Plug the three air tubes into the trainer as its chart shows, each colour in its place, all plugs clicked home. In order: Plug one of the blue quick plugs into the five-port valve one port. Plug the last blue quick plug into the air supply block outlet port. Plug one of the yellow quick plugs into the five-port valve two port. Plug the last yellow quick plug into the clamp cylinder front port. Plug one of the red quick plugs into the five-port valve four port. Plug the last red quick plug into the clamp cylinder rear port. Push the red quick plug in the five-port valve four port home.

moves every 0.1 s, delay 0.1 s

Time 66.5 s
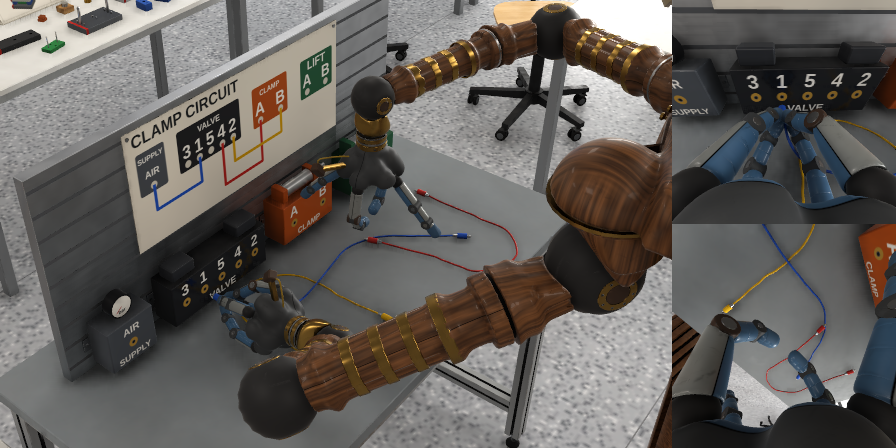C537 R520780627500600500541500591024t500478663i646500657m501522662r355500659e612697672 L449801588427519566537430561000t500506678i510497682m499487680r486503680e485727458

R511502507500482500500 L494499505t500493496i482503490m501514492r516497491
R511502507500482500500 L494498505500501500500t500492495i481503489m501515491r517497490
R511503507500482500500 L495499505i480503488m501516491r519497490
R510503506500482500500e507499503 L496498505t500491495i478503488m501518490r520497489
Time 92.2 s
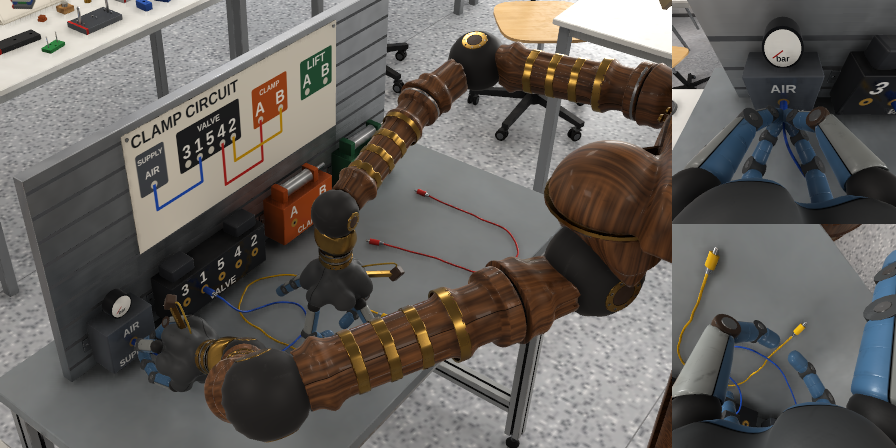C537 R503801562501600501436501423023t500479662i643500660m500522663r354500657e569695634 L416801554429544555519437575000t500508678i508499678m502488679r489502679e484702438

R501511496499495501500
R501503499
hold
R502499501
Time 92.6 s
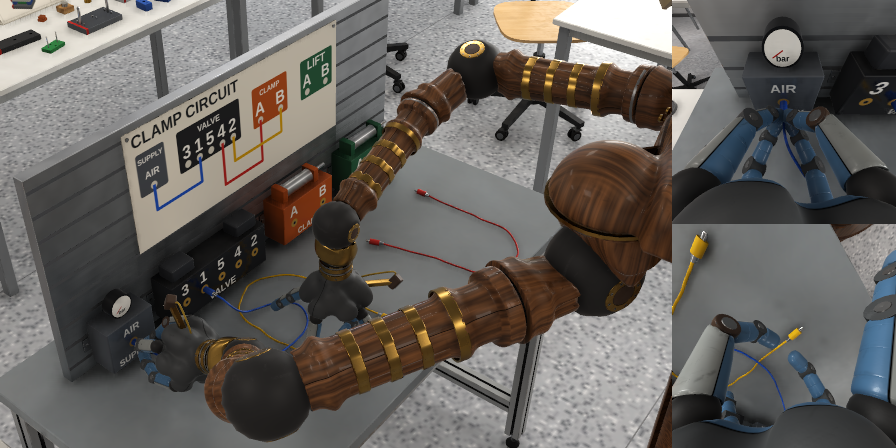C537 R503804561500600500440500420023t500479662i643500660m500522662r354500657e569697633 L416801554429544555519437575000t500508678i508499678m501488679r489502679e484702438

hold
hold
hold
R502510492e495506491 L503498498t500499499i494501497m499506496r506498496
R502521484e492513484 L506497496t500506500i503501499m499498498r498498498
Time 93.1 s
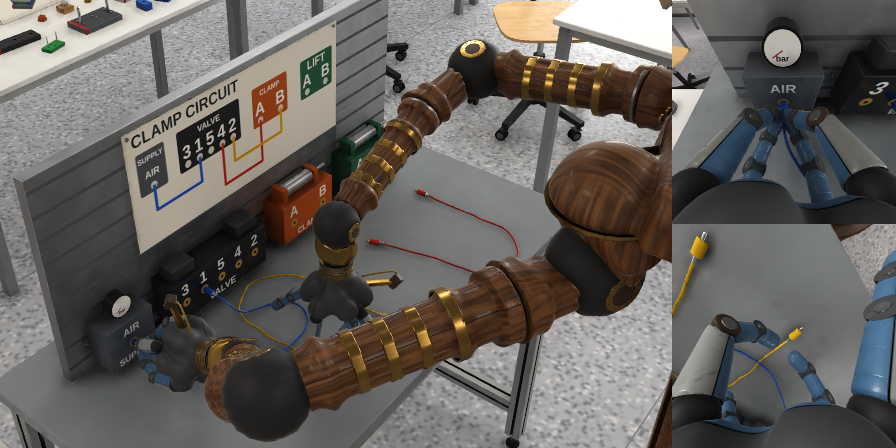C537 R503805561500600500439500421023t500479662i643500660m500522662r354500657e569698632 L416801554429544555519437575000t500508678i508499678m501488679r489502679e484702437

R502525483e491517481 L514493489t500514501i513501500m499490500r490498499
R501522487i504500496 L523486482t500514501i516500501m498488501r487498500
R503518494 L528473478t500511501i513500501m499488501r487499501
R502513499 L532463478502500500500m499494501r492500501
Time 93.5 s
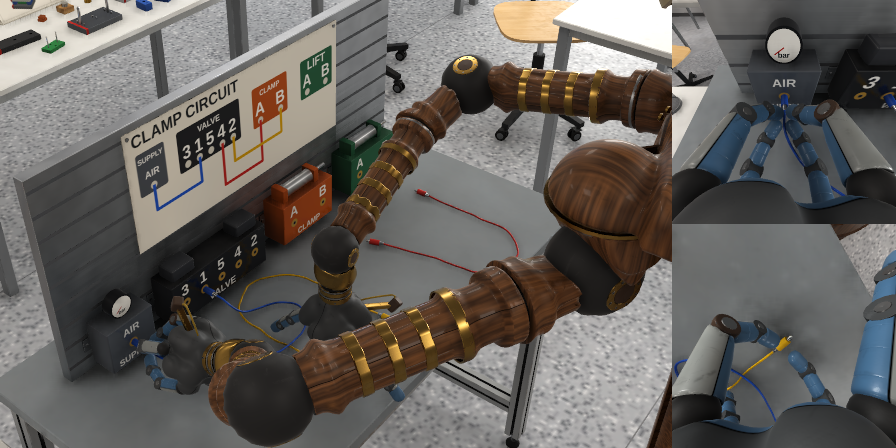C537 R503816554501600500439500420023t500479662i643500660m500522663r354500657e566704627 L422797548429544555519437575023t500522679i520500678m500479679r479500678e487696430

R502507501500500501500 L535458479509499500500m500498500r498500500
L537460482517497499500
Rt500499501 L536466485524496498500
L534472489528496498500r501500500
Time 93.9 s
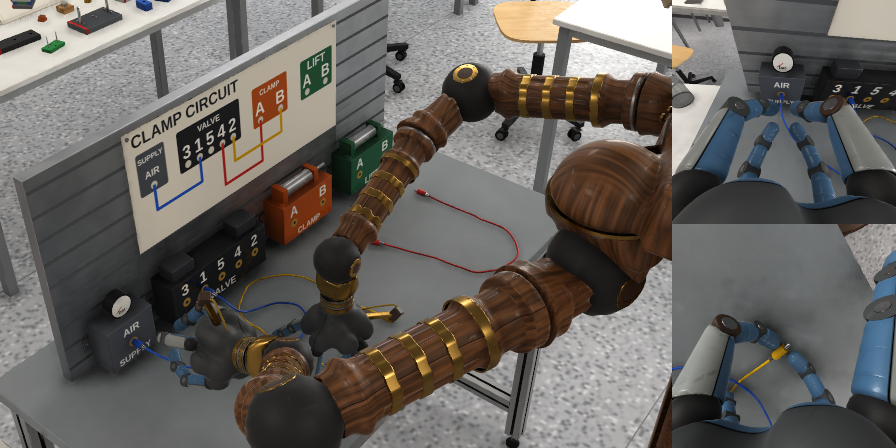C537 R503818554500600500439500420023t500479662i643500660m500521662r354500657e566706626 L438780540428536559515425564030t500525679i525500679m500475679r474500679e500699409

Rm500501501 L533477491529496498500
Rt500498502 L531479493529496499500
Rm500501502 L525481495525496500500
L520485497519497500500e540545491
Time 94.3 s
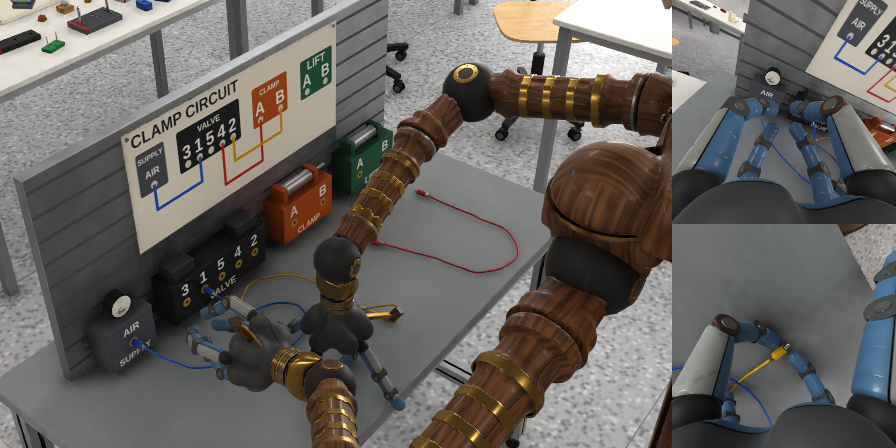C537 R503818554500600500439500420023t500479662i643500660m500521662r354500657e566706627 L449770536425516564509406533030t500525679i525500679m500475679r475500679e519720396

L511492499511499500500e520523497
L504497500e507509500
Rt500498502 Le501503501
hold
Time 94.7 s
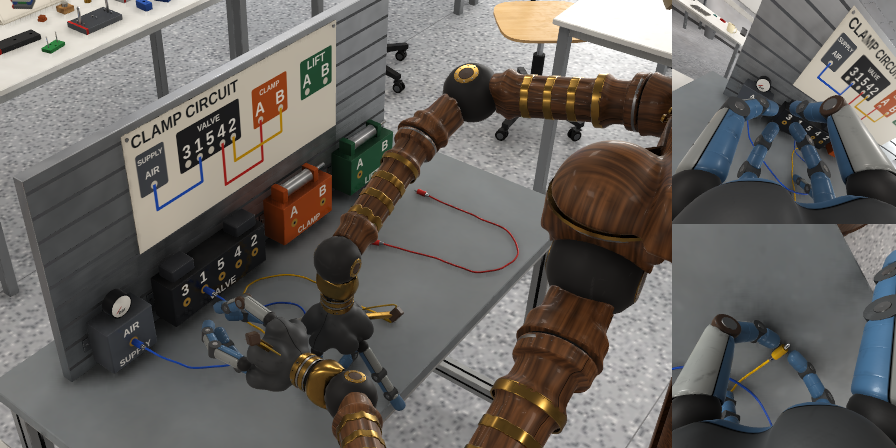C537 R503818554500600500439500420023t500479662i643500660m500521663r354500657e566706627 L454766535423505564507402517030t500525679i525500679m500475679r475500679e529731393

Rm500502502
hold
hold
L502499499
Rt500497502
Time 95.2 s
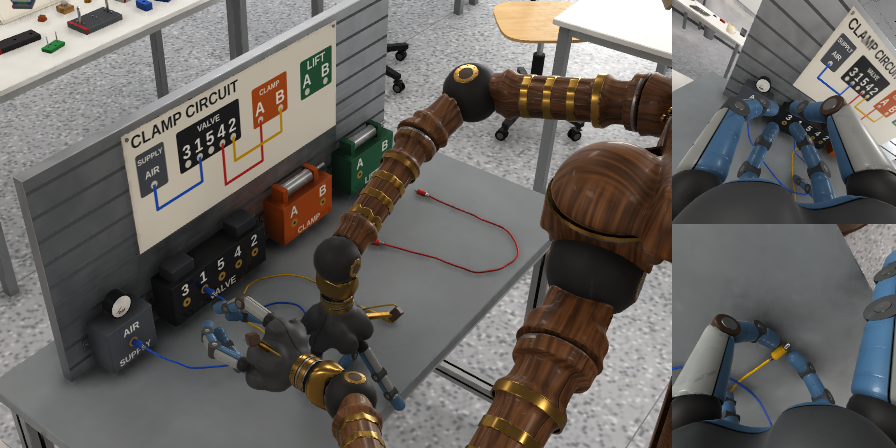C537 R503818554500600500439500420023t500479663i643500660m500521663r354500657e566706627 L454766535423505564508402516030t500525679i525500679m500475679r475500679e530731393

hold
Rm500503502
hold
Rt500504501i503500498m500496501
hold
Rt500505500m500495500
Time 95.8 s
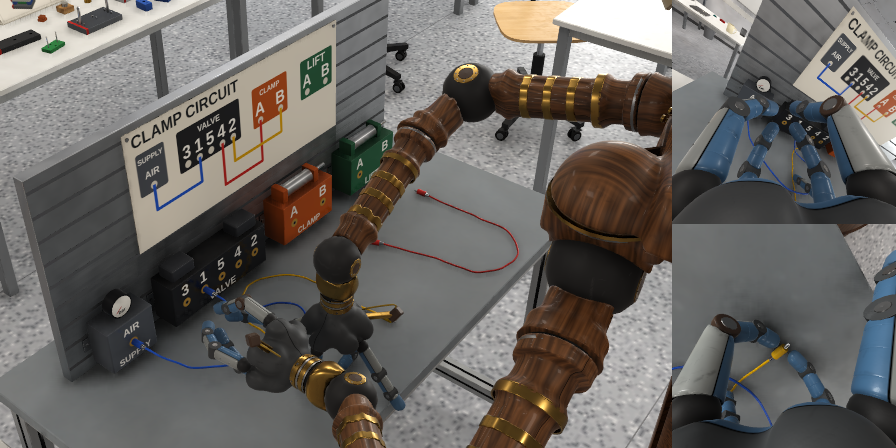C537 R503818554500600500439500420022t500479663i644500660m500521663r354500657e566706627 L454766535423505564508402516030t500525679i525500679m500475679r475500679e530731393

Rt500505500m500495500
Rt500505500m500495500
Rt500504501m500496501
Rt500500499m500499499r501500501
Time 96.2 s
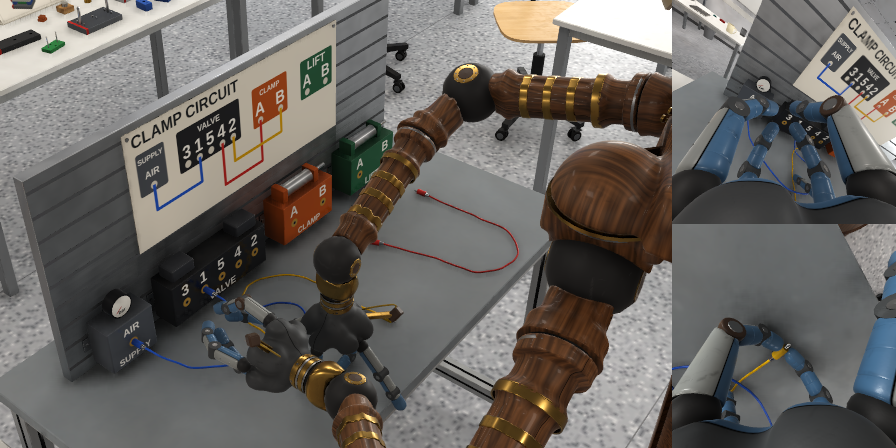C537 R503818554500600500439500420009t500486663i646500657m500514663r354500657e566706627 L454766535423505564508402516030t500525679i525500679m500475679r475500679e530731393

Rt500502497i496500504m500496496r504500504
Rt500503496i492500506m500493494r507500506
Rt500504497r508500506
Ri492500506r508500506
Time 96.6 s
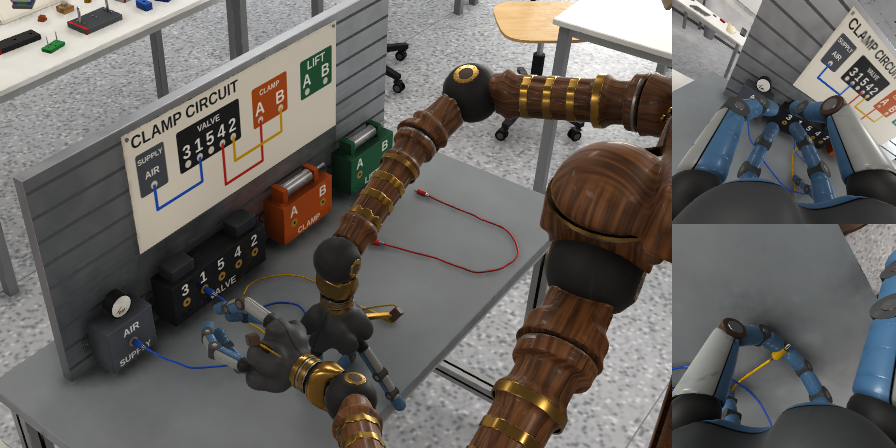C537 R503818554500600500439500420008t500486661i643500660m500514661r356500659e566706627 L454766535423505564508402516030t500525679i525500679m500475679r475500679e530731393

R501499500i492500506r508500506
R501496500i492500505r508500506
R502492500i492500505
R502483500i492500505r508500506
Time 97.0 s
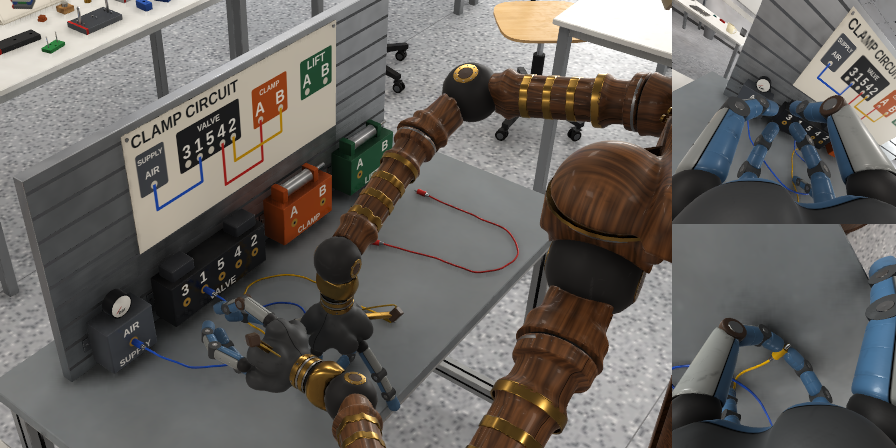C537 R503817554499600500439500420008t500486661i631500668m500513661r361500663e566705627 L454766535423505564508402516030t500525679i525500679m500475679r475500679e530731393

R501473500i492500505r508500505e499483503
R501467503502506497500i491500505r508500505
R499467507505516494500i491500504r508500505
R497474510507523491500i493500503r508500505
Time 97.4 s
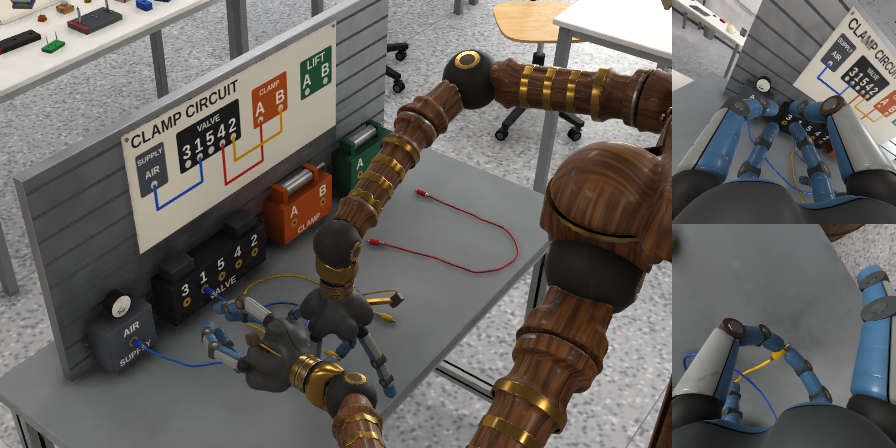C537 R503807555501600501437502423008t500486661i623500674m500513661r370500669e566699628 L454766535423505564508402516030t500525679i525500679m500475679r475500679e530731393

R497484511507525489500r509500505e487495477
R497490512507526488500i498500501r509500504e487499475
R497492513507526488500e490504478
R497494513505526488500r504500502e491509479
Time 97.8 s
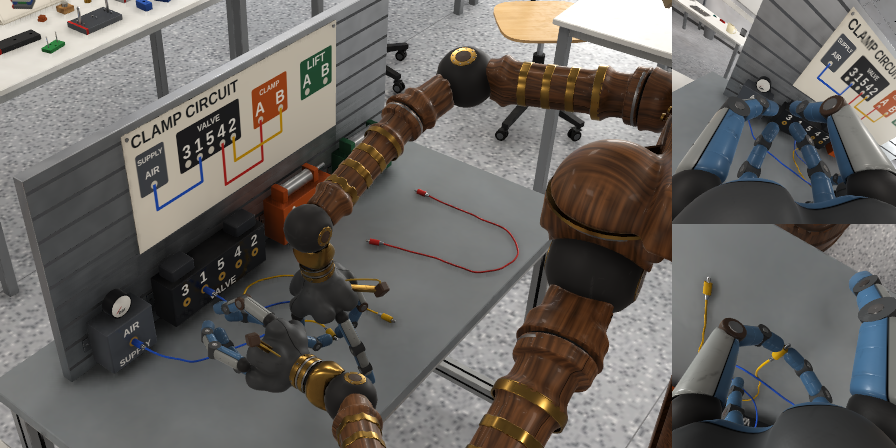C537 R502799560518598508414520452008t500486661i616500676m500513661r380500675e562695621 L454766535423505564508402516030t500525679i525500679m500475679r475500679e530731393

R497494513504526487500
R497495514503526487500
R498497514502526487500
R498496514500525487500
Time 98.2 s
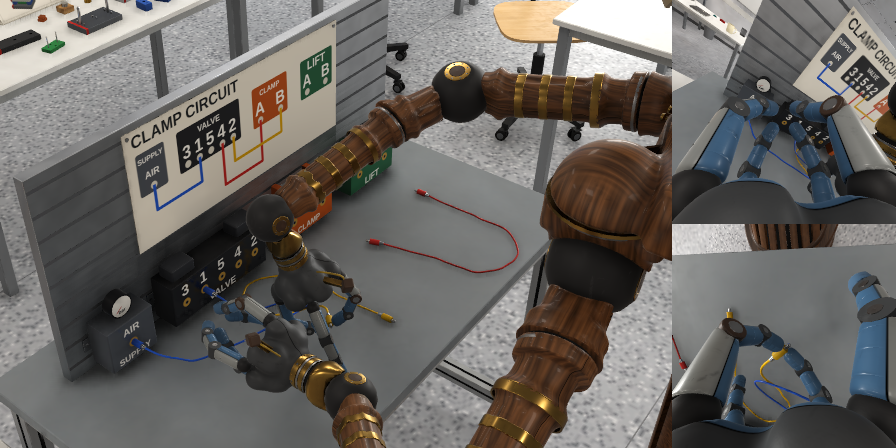C537 R500797566542591500409542495008t500486661i616500677m500513661r384500677e559702613 L454766535423505564508402516030t500525679i525500679m500475679r475500679e530731393

R498496515498525487500
R498497515497526488500e496516485
R499497515497526488500
R500495514495525488500
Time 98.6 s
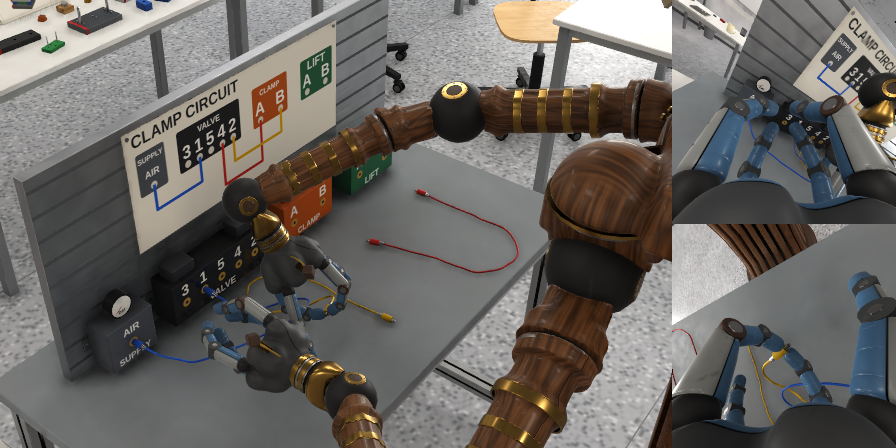C537 R499795572555581477424559528008t500486661i616500677m500513661r384500677e559708609 L454766535423505564508402516030t500525679i525500679m500475679r475500679e530731393

R502495513493525489500
R504494513492526490500
R506492512491526491500
R507491511490526491500
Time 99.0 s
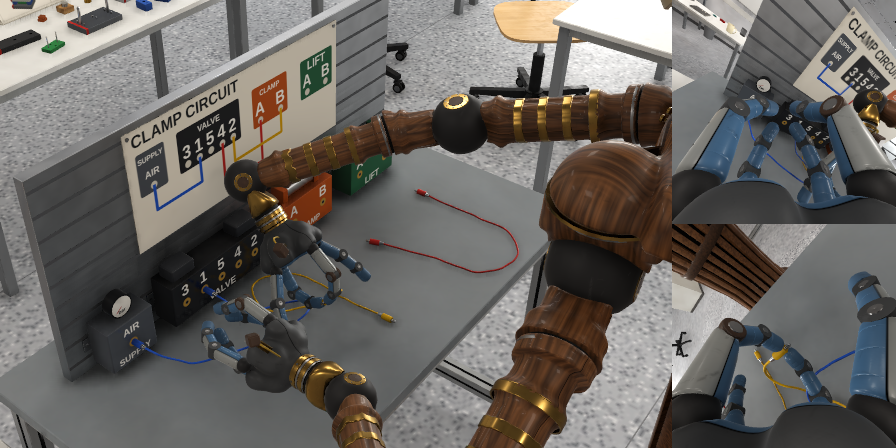C537 R499792577552567448451574546008t500486661i616500677m500513661r384500677e564715617 L454766535423505564508402516030t500525679i525500679m500475679r475500679e530731393

R507490511489526492500e527514543
R505491512488526494500e533515545
R503492513487526495500e538520543
R500495515487527496500e541524539
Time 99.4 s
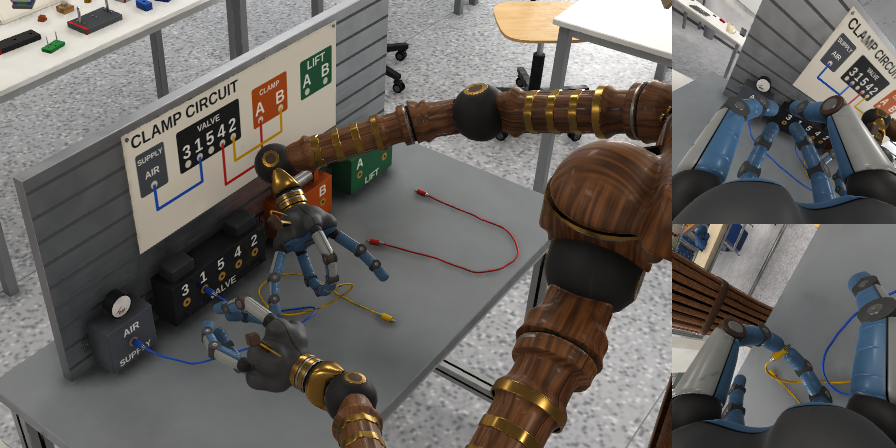C537 R500788580536554424475584548008t500486661i616500677m501513661r384500677e575720633 L454766535423505564508402516030t500525679i525500679m500475679r475500679e530731393

R497497517486527497500e544530532
R497498518486526499500e549540524
R497499517486527501500
R497498516486527502500
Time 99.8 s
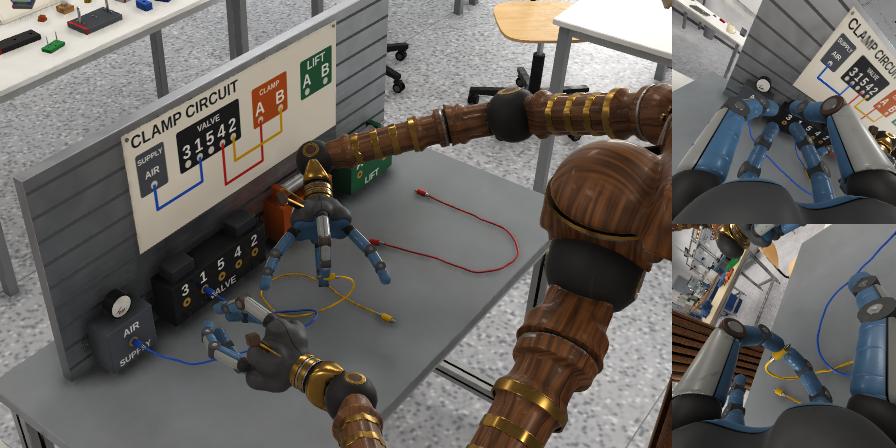C537 R497786587505536407497593535008t500486661i616500677m501513661r384500677e595733649 L454766535423505564508402516030t500525679i525500679m500475679r475500679e530731393

R499498515486527503500
R500498514487527504500
R501498512487527506500e558544494
R501498510488524506500e550541487
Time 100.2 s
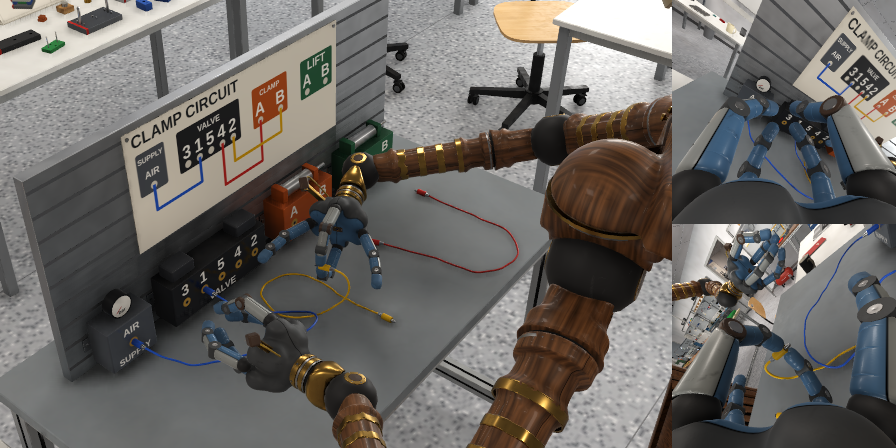C537 R494785594465516408504599516008t500486661i616500677m501513661r384500677e621751654 L454766535423505564508402516030t500525679i525500679m500475679r475500679e530731393

R501498507491520505500
R501498505494513503500 L507501508503501497500
R501498502497506502500 L517505522506505491500
L528510535509509486500
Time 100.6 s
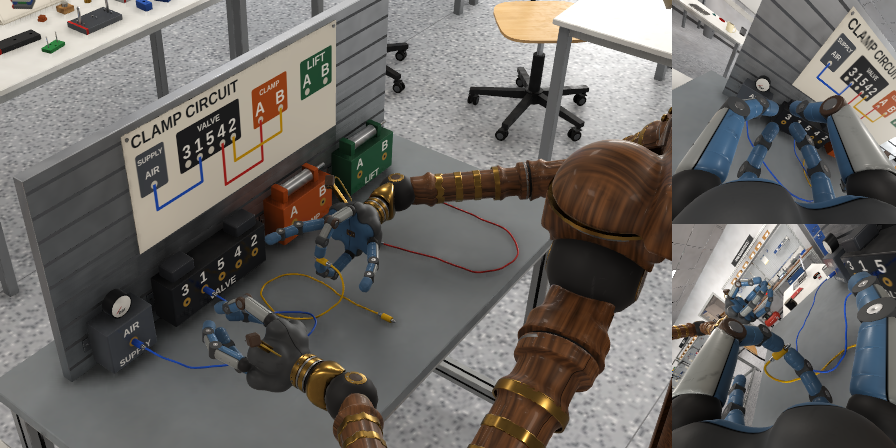C537 R493784598440501420501600501008t500486661i616500677m501513661r384500677e639765648 L456766536424505565506401514030t500525679i525500679m500475679r475500679e530732393

L535513544512511482500
L538514548513512480500
L539514549514513479500
L539514548514513479500
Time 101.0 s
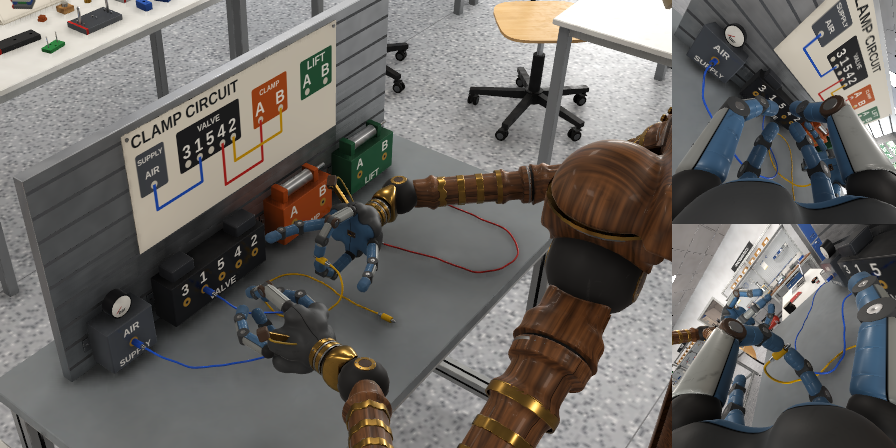C537 R493784598438500421500600500008t500486661i616500677m501513661r384500677e639766648 L470772555437511577481402498030t500525679i525500679m500475679r475500679e527740400

L539515548513513480500e505536527
R502499500 L535514544512512482500
L529511536510510485500
L520507523506507490500
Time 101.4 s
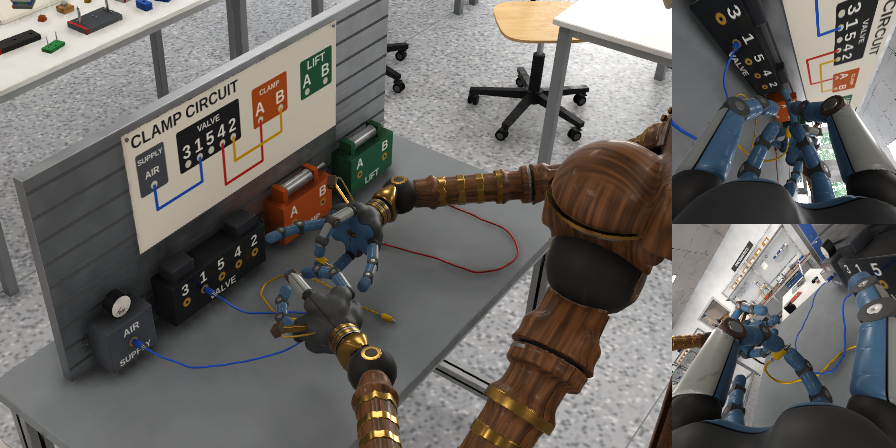C537 R493784598438500421500600500008t500486661i616500677m501513661r384500677e640766648 L488780578457509590449415485030t500525679i525500679m500475679r475500679e531759414

L509503510503503495500
hold
hold
L501499499
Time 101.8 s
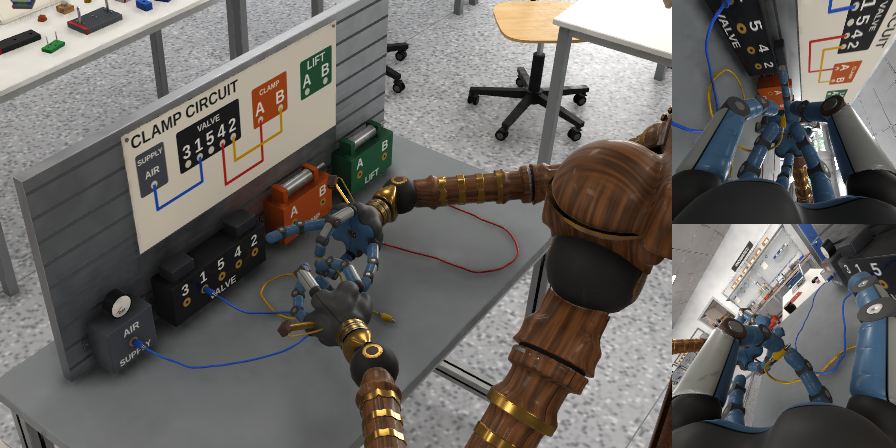C537 R493784598438500421500600500008t500486661i616500677m501513661r384500677e640766648 L492781583462508592442420483030t500525679i525500679m500475679r475500679e533762415

hold
hold
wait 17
Rm498494496
hold
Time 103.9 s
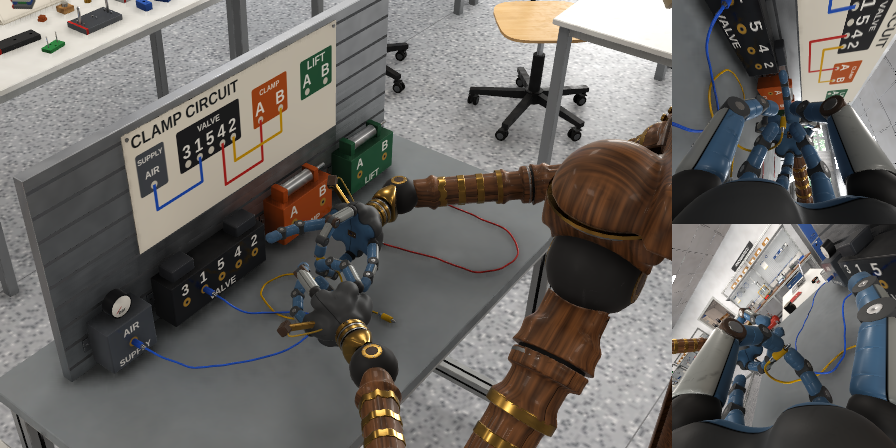C537 R493784598438500421500600500008t500486661i616500677m501513661r384500677e640766648 L491781583462508592442420483030t500525679i525500679m500475679r475500679e532761415

hold
hold
hold
hold
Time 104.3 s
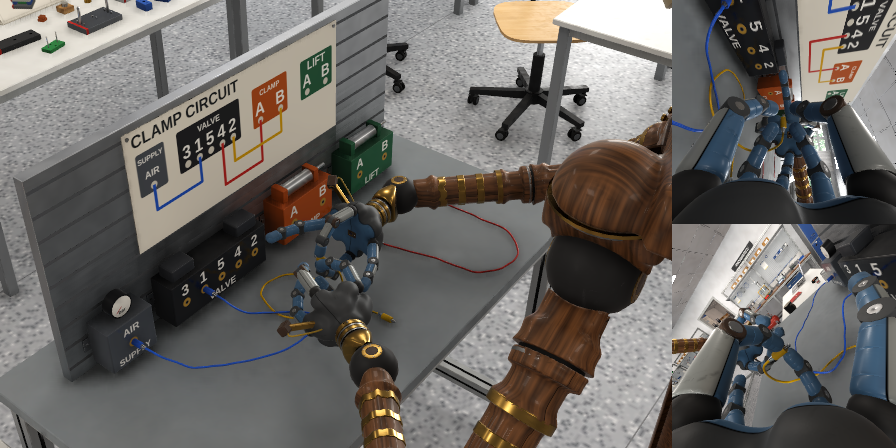C537 R493784598438500421500600500008t500486661i616500677m499513661r384500677e640766648 L491781583462508592442420483030t500525679i525500679m500475679r475500679e532761415

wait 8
L508502509
Rm500494496 L514506518500501501500
L515507520
L513505517
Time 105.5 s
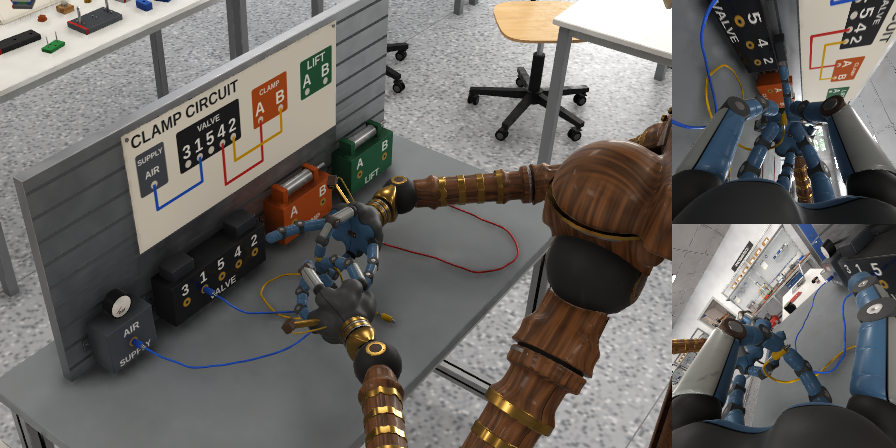C537 R493784598438500421500600500008t500486661i616500677m500513661r384500677e640766648 L494782586462508592443420484030t500525679i525500679m500475679r475500679e532763419

L512503513
L510502509
L506501505
hold
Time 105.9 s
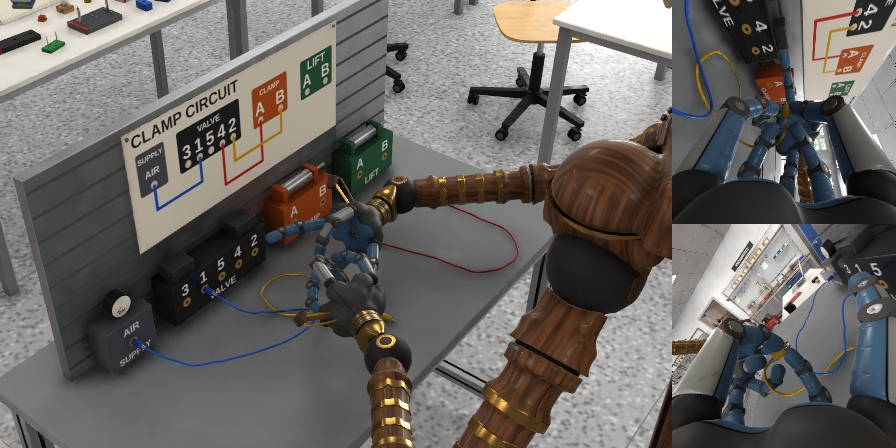C537 R493784598438500421500600500008t500486661i616500677m500513661r384500677e640766648 L499784593462508592443419484030t500525679i525500679m500475679r475500679e531767424

L502499500
hold
hold
L501499500
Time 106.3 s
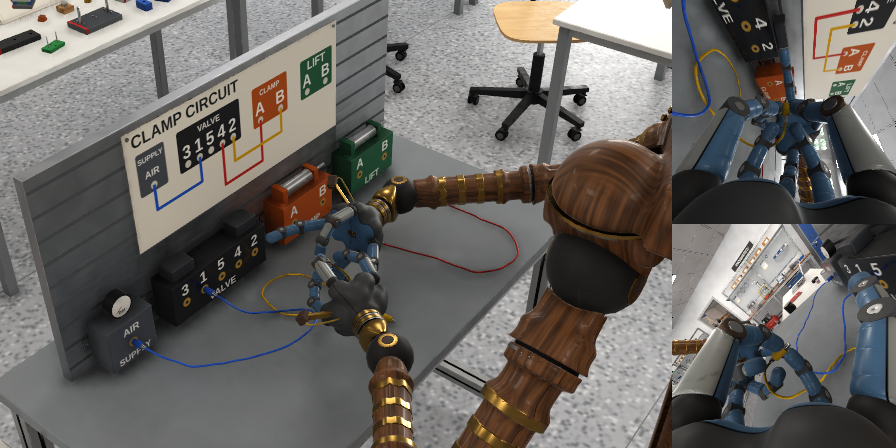C537 R493784598438500421500600500008t500486661i616500677m500513661r384500677e640766648 L499785593463508592443419484030t500525679i525500679m500476679r475500679e531767424

hold
Lm500499500
hold
hold
hold
hold
hold
Lm500499501
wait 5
Lm500501500
hold
hold
hold
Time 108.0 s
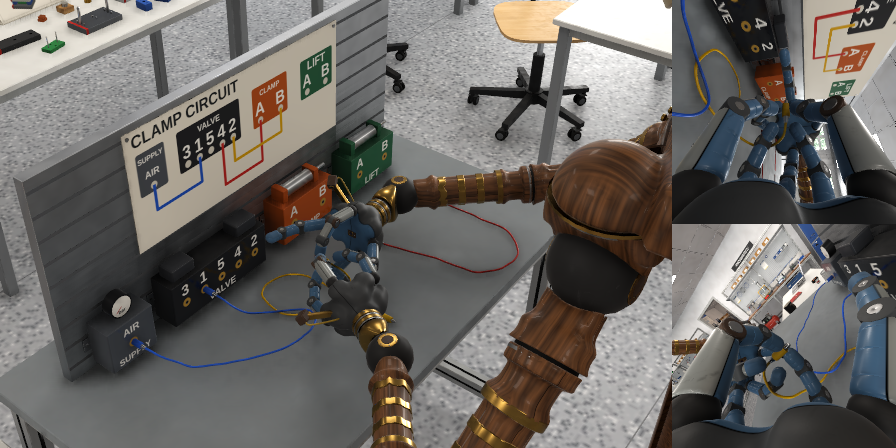C537 R493784598438500421500600500008t500486661i616500677m500513661r384500677e640766648 L499785593463508592443419484030t500525679i525500679m500475679r475500679e531767425

hold
hold
hold
Lt500495500i495500500m500506500r505500500
hold
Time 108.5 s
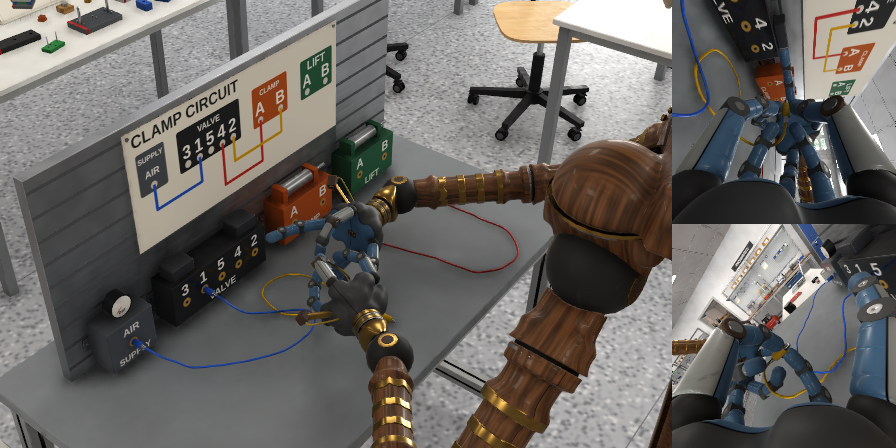C537 R493784598438500421500600500008t500486661i616500677m500513661r384500677e640766648 L499785593463508592443419484029t500525679i525500679m500476679r475500679e531767425

Lt500495500i495500500m500506499r505500500
Lt500495500i495500500m500507499r505500500
Lt500495500i495500500r505500500
Lt500495500i495500500m500505500r505500500
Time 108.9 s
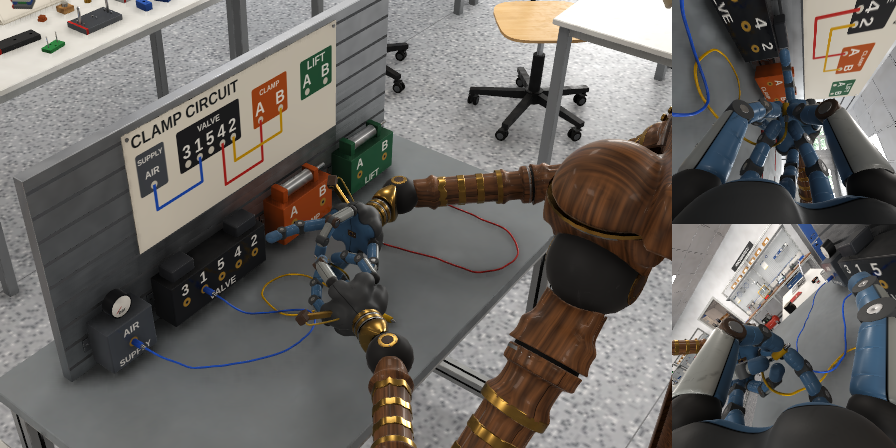C537 R493784598438500421500600500008t500486662i616500677m500513661r384500677e640766648 L499785593463508592443419484017t500519679i519500679m500482679r481500679e531767425

Lt500495500i494500500m500505500r503500500
Lt500495500i494500500m500505500r500500499
Lt500499500i494500500m500506500
Li493500499m500501499
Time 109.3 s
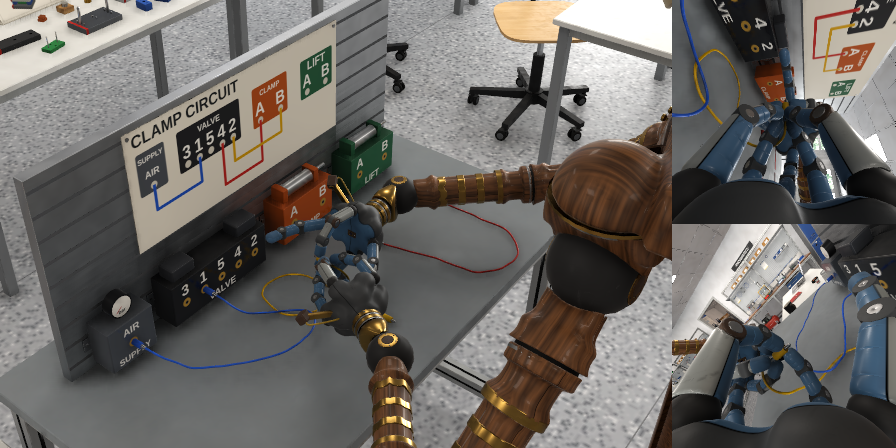C537 R493784598438500421500600500008t500486661i616500677m500513661r384500677e640766648 L499785593463508592443419484006t500513680i513500680m500487680r483500680e531767424

Li492500500
Lt500500499i491499500
Lt500496498i490499497m500507497r504500498
L501499500t500492496i489500492m500511495r508500496
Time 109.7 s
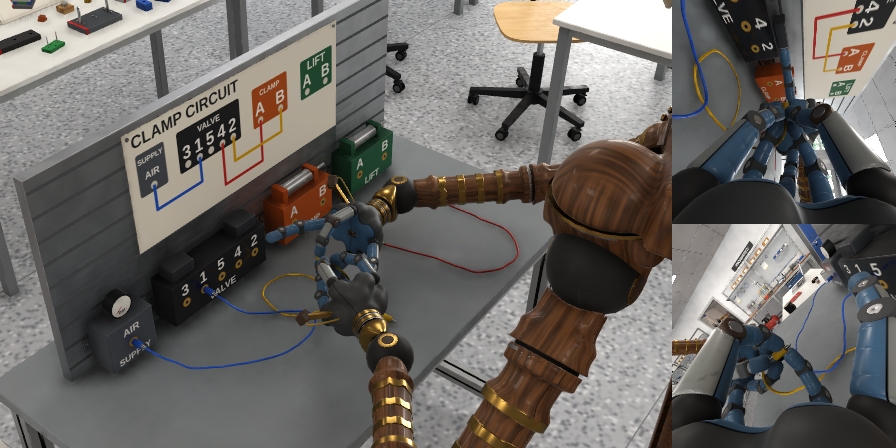C537 R493784598438500421500600500008t500486662i616500677m500513661r384500677e640766648 L499785593462508592443419484008t500514680i509500682m500487680r482500679e531767424

Lm501511495
Lt500494497
Lm501510495r508499496
Lt500494496i488500492m501511494r509499495
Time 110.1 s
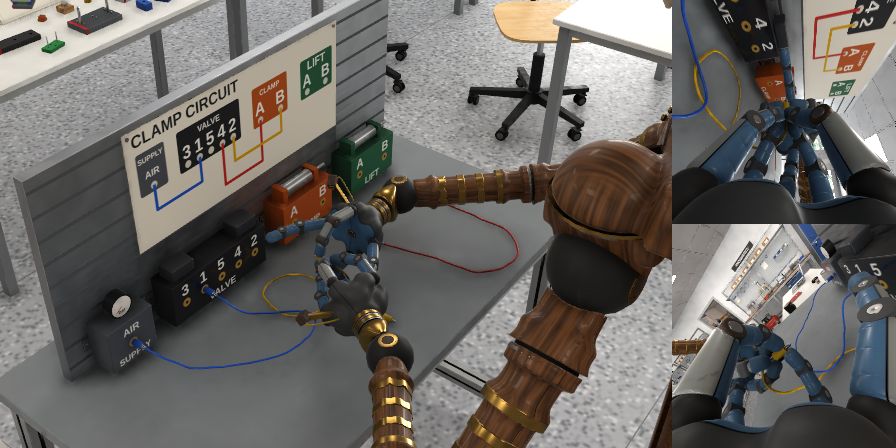C537 R493784598438500421500600500008t500486662i616500677m500513661r384500677e640766648 L499785593463508592443419484003t500512679i509500681m499489679r483501678e531767424

Lt500493496i487500491m501512493r510499494
Lt500492496i485500491m501513492r511499494
Lt500492496i484500491m501514492r512499494
Rt500502498m500497498 Lt500491495i483500490m501515491r513499493
